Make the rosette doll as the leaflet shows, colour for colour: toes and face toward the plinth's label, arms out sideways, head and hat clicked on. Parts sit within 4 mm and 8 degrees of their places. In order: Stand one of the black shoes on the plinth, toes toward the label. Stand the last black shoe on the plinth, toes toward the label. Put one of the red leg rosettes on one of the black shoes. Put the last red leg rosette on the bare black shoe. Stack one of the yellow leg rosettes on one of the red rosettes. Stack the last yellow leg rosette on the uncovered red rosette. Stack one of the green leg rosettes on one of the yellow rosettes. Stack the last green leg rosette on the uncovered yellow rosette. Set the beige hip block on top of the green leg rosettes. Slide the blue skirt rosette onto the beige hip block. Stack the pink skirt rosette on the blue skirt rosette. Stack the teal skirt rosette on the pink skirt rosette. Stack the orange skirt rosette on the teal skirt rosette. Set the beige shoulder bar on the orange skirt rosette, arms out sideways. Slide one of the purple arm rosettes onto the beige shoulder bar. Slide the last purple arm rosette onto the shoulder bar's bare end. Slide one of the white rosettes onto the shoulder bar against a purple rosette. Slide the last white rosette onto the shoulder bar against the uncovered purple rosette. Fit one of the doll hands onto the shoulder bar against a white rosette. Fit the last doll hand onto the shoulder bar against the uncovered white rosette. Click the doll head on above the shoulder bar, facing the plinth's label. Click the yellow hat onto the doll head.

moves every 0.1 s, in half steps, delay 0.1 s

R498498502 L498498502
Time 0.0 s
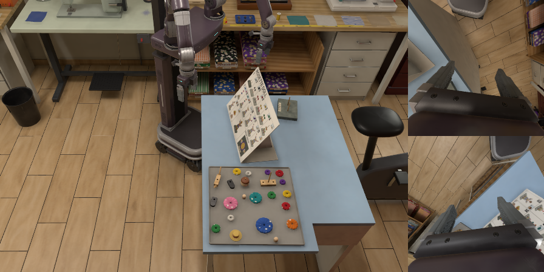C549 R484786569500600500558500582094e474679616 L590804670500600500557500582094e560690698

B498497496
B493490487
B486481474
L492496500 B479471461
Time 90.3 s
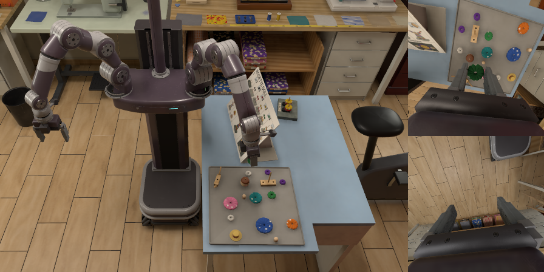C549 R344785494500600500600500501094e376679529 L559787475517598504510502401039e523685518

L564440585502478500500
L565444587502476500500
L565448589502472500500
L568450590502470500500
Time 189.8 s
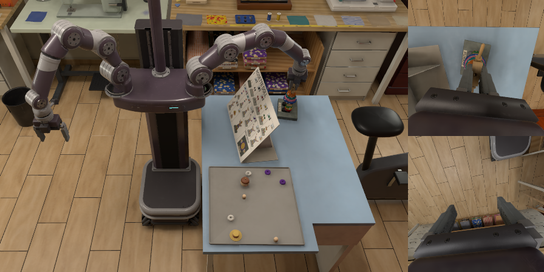C549 R344785494500600500600500501094e376679529 L624807604503598519599500484019e567711579

L500526498500500498500
L500512500
L498502500
hold
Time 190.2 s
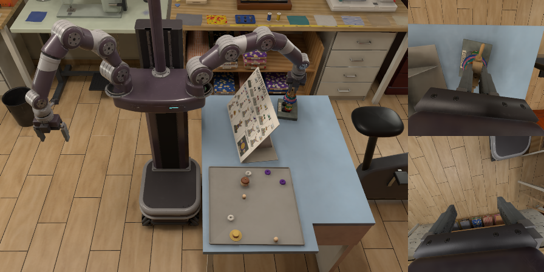C549 R344785494500600500600500501094e376679529 L624810604503598519599500484019e567713579

hold
L498498500500500500514
L498498500500500500509
hold
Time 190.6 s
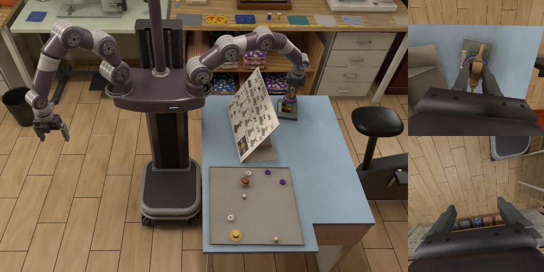C549 R344785494500600500600500501094e376679529 L624809604503598519599500484028e567713579

hold
L500496498
L500486498
L500472498
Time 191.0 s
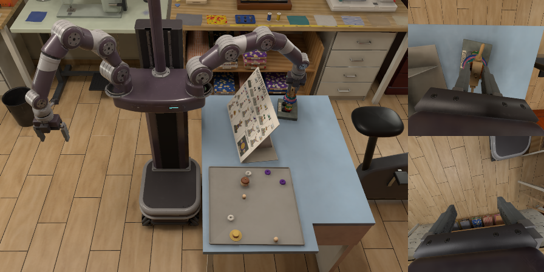C549 R344785494500600500600500501094e376679529 L624809603503598519599500484028e567712579

L498448490502502498500
L499434474504508497503
L500442441509518494500
L502464410513526491500
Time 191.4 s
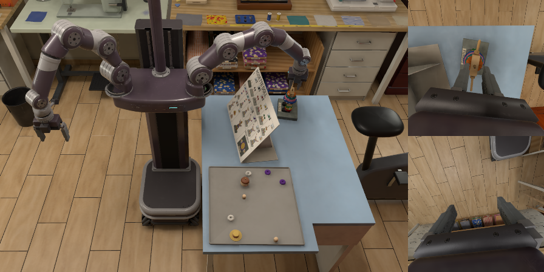C549 R344785494500600500600500501094e376679529 L624798598507597522597498478031e564703574

L503486393514530489500
L504494391514530489504
L504500391514530491500
L504500391515528493500
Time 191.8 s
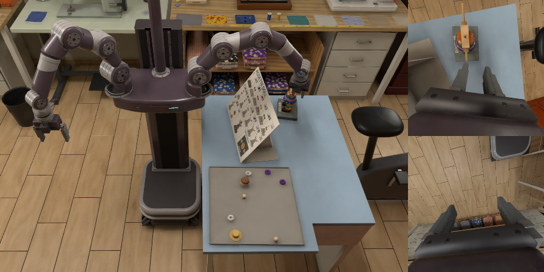C549 R344785494500600500600500501094e376679529 L625796576520593529590494457035e560698560

L502502391516528497500
L504502391514526497504
L506504392514526499500
L506506392513524501500
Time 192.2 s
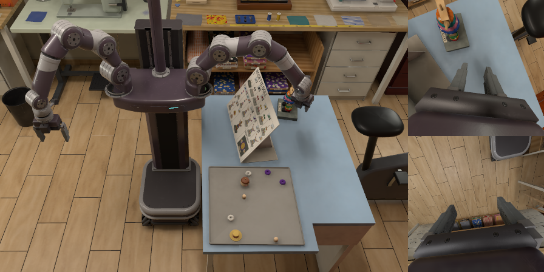C549 R344785494500600500600500501094e376679529 L627797550529589536579499438039e559700545

L506506392513524501500
L506508392513524501505
L500512392511524502500
L494518393508526500500
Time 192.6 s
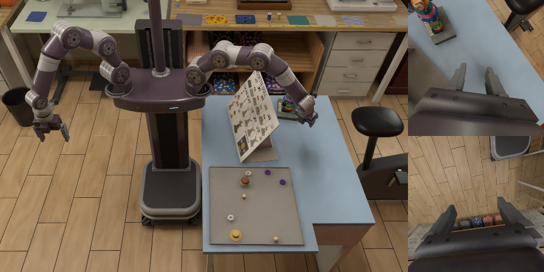C549 R344785494500600500600500501094e376679529 L628799530533586538569506428044e559707532

L483528399507528496500
L474536403507528493504
L465544411503528487500
L459550419501530485500
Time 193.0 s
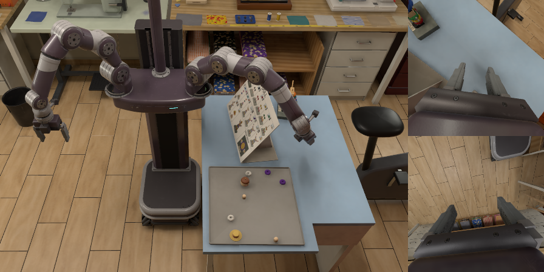C549 R344785494500600500600500501094e376679529 L624806509544582536554508416048e555714520

L451554430501528484500
L447554441500526480503
L444556446499526478500
L444556446500526480500
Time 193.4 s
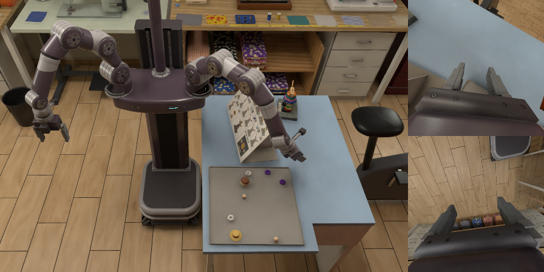C549 R344785494500600500600500501094e376679530 L613818496561574526537502407051e547721511

L444556448502524479500
L446556448502522479503
L455548450500518482500
L467534458501512487500
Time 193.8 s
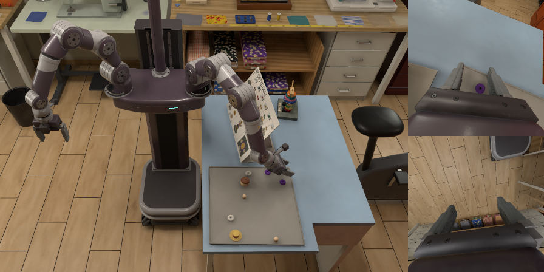C549 R344785493500600500600500501094e376679530 L602830483575564516522499402054e539733504

L479522470500506492500
L490512480
L498504490
hold
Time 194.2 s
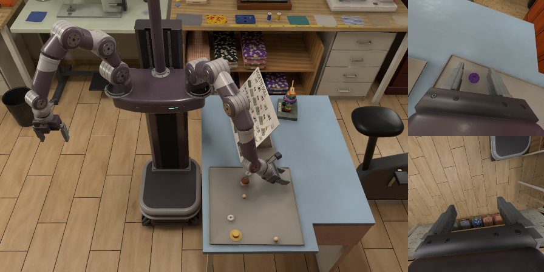C549 R344785494500600500600500501094e376679530 L600833479577562515520499402054e536738501

hold
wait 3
L501498504
hold
hold
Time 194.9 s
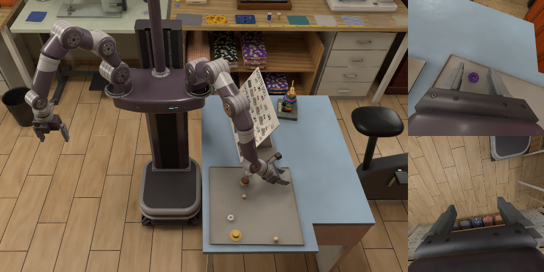C549 R344785494500600500600500501094e376679530 L600833479577562515520499402054e536738501

hold
L500506502500500500492
L500516502500500500488
L500526502
L498528502500498500500
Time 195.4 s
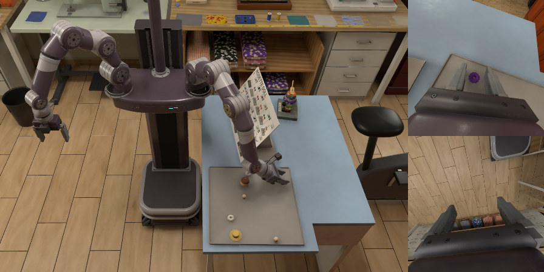C549 R344785494500600500600500501094e376679530 L600835479577562515520499402042e536741501

L498522502
L500512502
L498506502
hold
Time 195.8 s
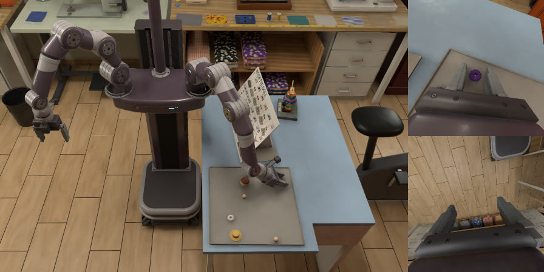C549 R344785494500600500600500501094e376679530 L600839479577562516521500402042e536745501

hold
L500498502500500500480
hold
hold
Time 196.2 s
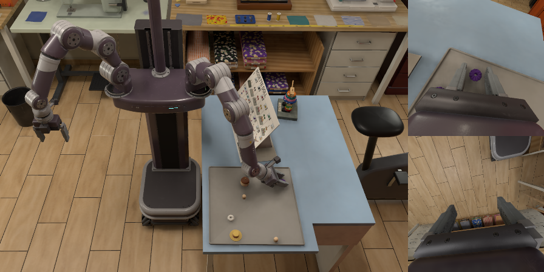C549 R344785494500600500600500501094e376679530 L600840479577562516521500402028e536745501

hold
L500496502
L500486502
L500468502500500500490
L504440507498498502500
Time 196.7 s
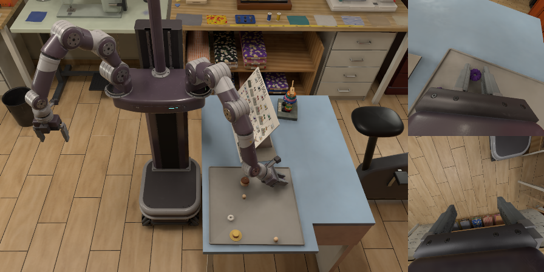C549 R344785494500600500600500501094e376679530 L600838479577562516521500402028e536742501

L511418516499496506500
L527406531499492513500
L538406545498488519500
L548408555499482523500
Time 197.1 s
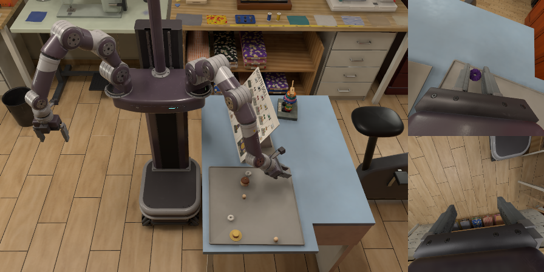C549 R344786494500600500600500501094e376679530 L604821484573566517524499403029e540723506

L553414559499480525500
L553416561499480525500
L554418562501480524500
L553420569501480524500
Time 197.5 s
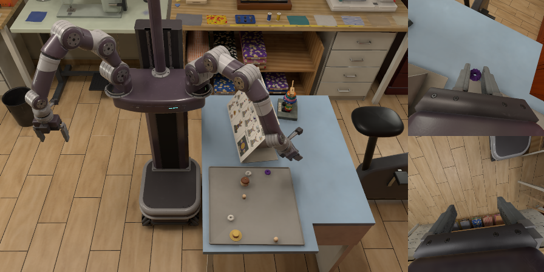C549 R344785494500600500600500501094e376679530 L614804495557578525536503407028e547708516

L550424575499478523500
L548428584498478519500
L541438592497478515500
L533450601496478511500
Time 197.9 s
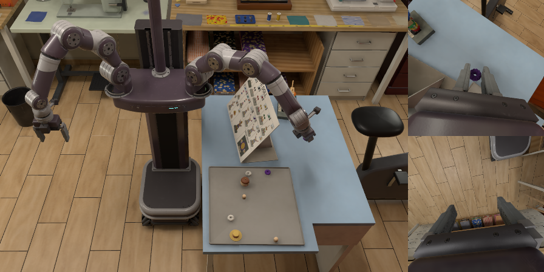C549 R344785494500600500600500501094e376679530 L624789511540586531549509413028e554701526

L525462609495478507500
L515478613492478502500
L508494617489480496500
L498506617488482492500
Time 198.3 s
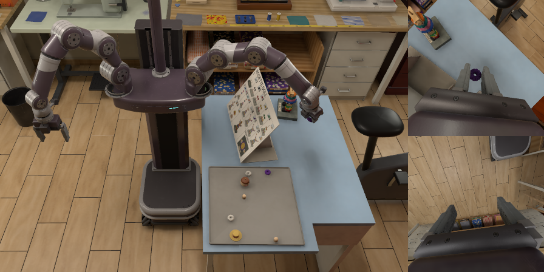C549 R344785494500600500600500501094e376679529 L629783533532589532561506421028e556696539

L491514616488484490500
L489518615486484491500
L488518613486484491500
L489516615484484493500
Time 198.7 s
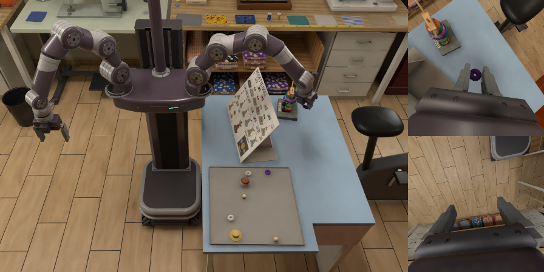C549 R344785494500600500600500501094e376679529 L628787557534590527570494429028e554692553

L491514614485484495500
L494510618483482497500
L494508618484480499500
L496504617482480502500
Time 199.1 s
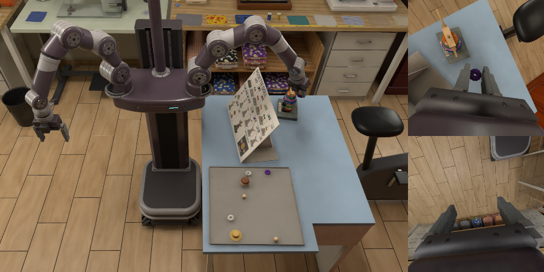C549 R344785494500600500600500501094e376679529 L626790581534592520578484439028e555691567

L498500617483480506500
L499498615483480508500
L499500613483480508500
L501510612484480510500
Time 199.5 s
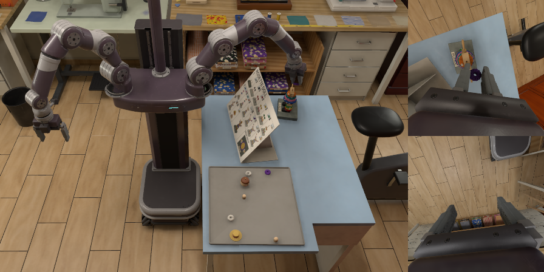C549 R344785494500600500600500501094e376679529 L626790608527596511587480455028e557696583

L501522604486482509500
L503538583491488506500
L504544558496494503500
L503538532
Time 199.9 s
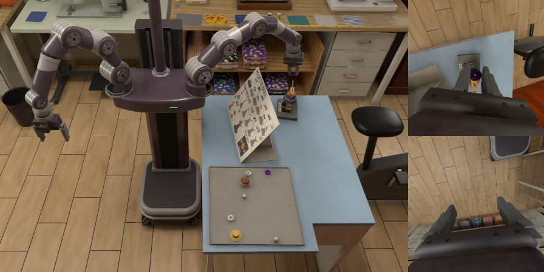C549 R344785494500600500600500501094e376679529 L626796625521598505592481465028e560708595

L501524514
L498512502
hold
hold
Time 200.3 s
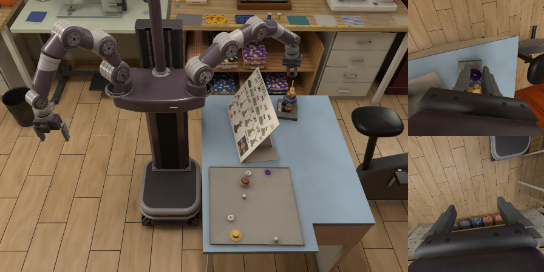C549 R344785494500600500600500501094e376679529 L627801628521598505592482465028e561711596

hold
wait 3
L497498496
hold
hold
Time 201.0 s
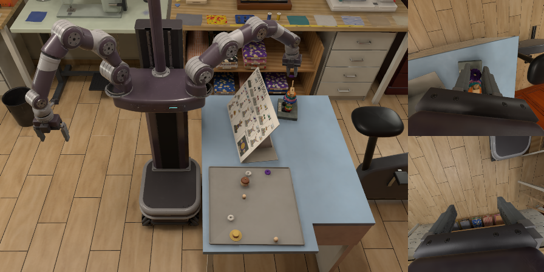C549 R344785494500600500600500501094e376679529 L627801627521598505592482465028e561711596

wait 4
L501492485
L505488474
L506486470
L503490475
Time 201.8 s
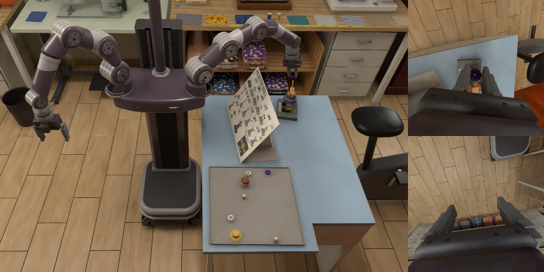C549 R344785494500600500600500501094e376679529 L627800624521598505592482465028e561709594

L501498484
L498504488
L498508488
L498510488
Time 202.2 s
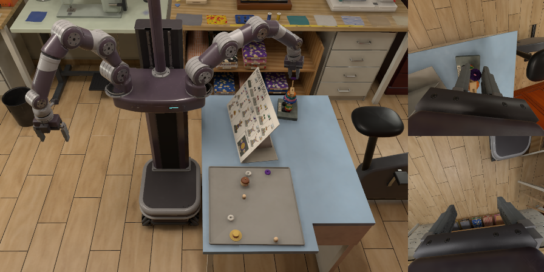C549 R344785494500600500600500501094e376679529 L628800621521598505592482465028e562708592

L494518481
L492526471
L492526471
L493520477
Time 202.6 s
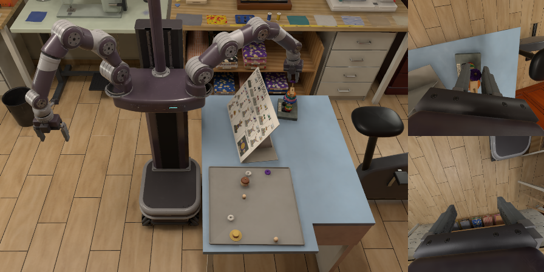C549 R344785494500600500600500501094e376679529 L627805616521598505592482465028e563709590

hold
hold
hold
hold
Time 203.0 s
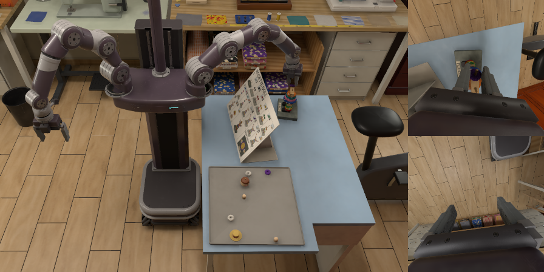C549 R344785494500600500600500501094e376679529 L626806615521598505592482465028e563709590

L498500498
L498500500
hold
hold
hold
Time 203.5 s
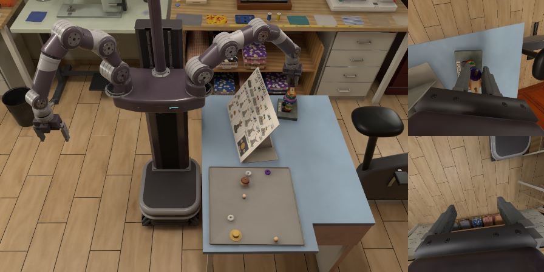C549 R344785494500600500600500501094e376679529 L626807615521598505592482465028e563709590

L498498498500500500514
L498498498500500500510
hold
hold
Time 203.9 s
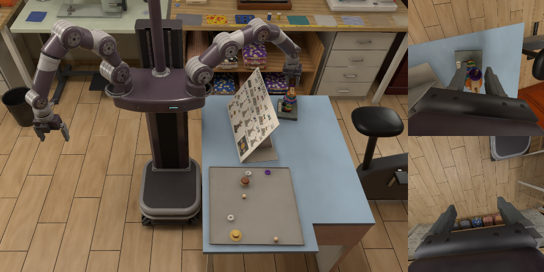C549 R344785494500600500600500501094e376679529 L626807615521598505592482465038e563709590

L500492502
L502480508
L500458512500502498500
L500434510502502498500
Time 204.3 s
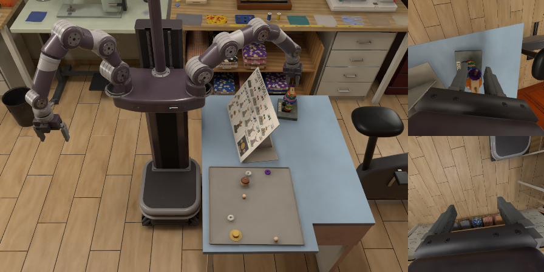C549 R344785494500600500600500501094e376679529 L627804616521598505592482465038e562708590

L494432483505502495500
L485450436508504490500
L479472400512506489503
L477488386512506489500
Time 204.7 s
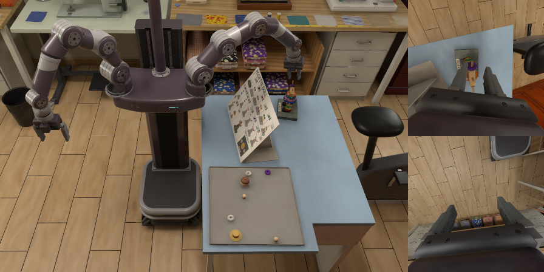C549 R344785494500600500600500501094e376679530 L625793609527596509590478462040e556696582

L478496384510506490500
L479496386511506492500
L480492384509506494500
L482488383509506494500
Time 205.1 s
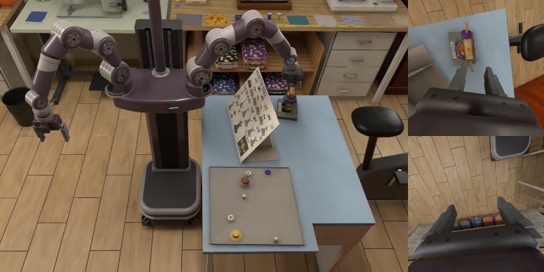C549 R344785494500600500600500501094e376679529 L620791582535592517586476456041e552689567

L484486385507506494503
L487484386507506496500
L489480386508506498500
L491476387506504499500
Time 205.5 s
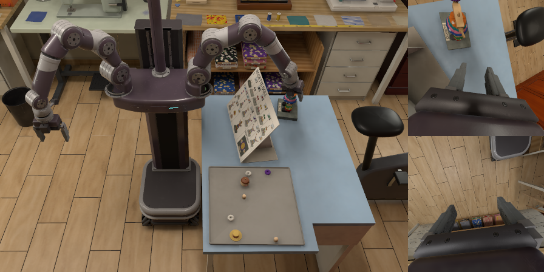C549 R344785494500600500600500501094e376679529 L618789561538590521584476451044e547688554

L494474389504504501500
L497470388504504501500
L497470388505504503503
L495470389507504503500
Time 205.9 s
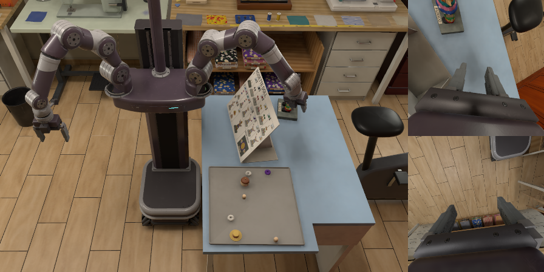C549 R344785494500600500600500501094e376679529 L617782535539589524582478448047e545688542

L491476387507506503500
L483486387507506503500
L472506395509506504503
L458526405513506503500
